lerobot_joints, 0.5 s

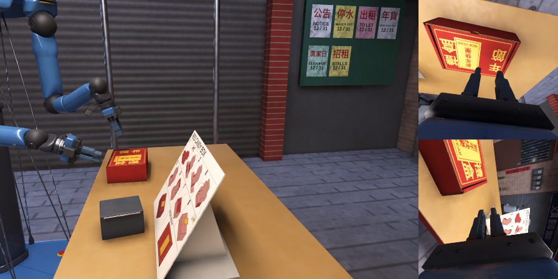R joints -21 -12 95 30 -16 58, 514 -15 135, 82 46 -35, 30 17 94, 14. L joints -8 -4 119 -12 -99 34, 460 208 176, 29 17 -94, -49 87 0, 34. Torso joints 766. Base. Camera 1288 -918 502, -32 91 -26, 94 33 1
{"right_j1.pos": -21.2, "right_j2.pos": -12.2, "right_j3.pos": 95.3, "right_j4.pos": 29.7, "right_j5.pos": -15.6, "right_j6.pos": 58.3, "right_grip.pos": 15, "left_j1.pos": -8.2, "left_j2.pos": -3.7, "left_j3.pos": 118.6, "left_j4.pos": -12.1, "left_j5.pos": -98.9, "left_j6.pos": 33.9, "left_grip.pos": 36, "t1.pos": 766.1, "forward.pos": 0.0, "left.pos": 0.0, "turn_left.pos": 0.0}

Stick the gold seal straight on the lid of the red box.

{"done": true}
